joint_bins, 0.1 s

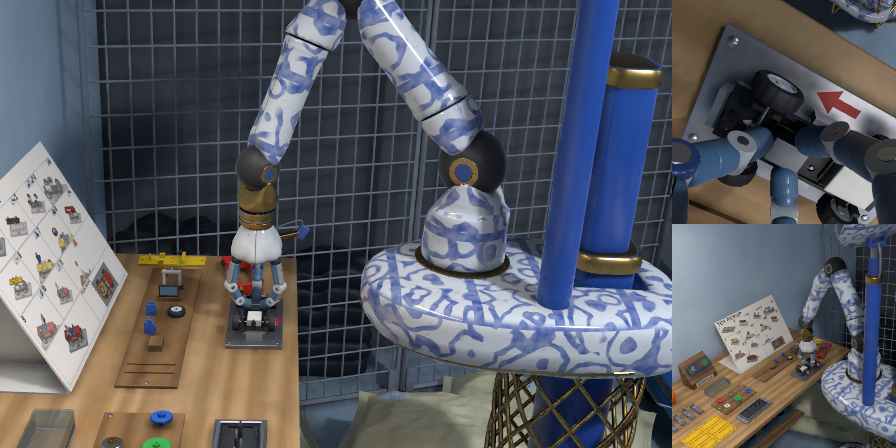R joints 24 35 23 129 -44 24 -55, 409 -38 40, 0 -6 -100, -1 100 -6, 17, tips 0 -16 145, 14 8 145, -15 8 145. Torso joints 540. Base. Camera 317 1403 765, -3 -93 -37, -100 1 5

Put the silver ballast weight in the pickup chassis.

128 128 128 128 128 128 128 4 128 127 129 132 129 130 123 128 130 128 128 128 128
